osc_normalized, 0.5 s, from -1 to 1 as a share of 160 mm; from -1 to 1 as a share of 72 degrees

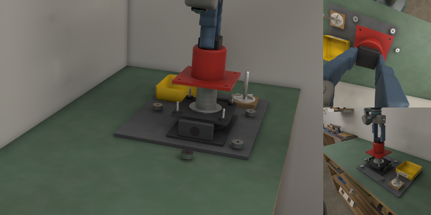R 576 128 231, 0 1 -100, -29 96 1, 47. Camera 40 1086 488, 53 -77 -36, -82 -58 4

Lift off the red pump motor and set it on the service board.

[0.014, 0.010, 0.092, 0.000, 0.000, 0.000, 0.17]
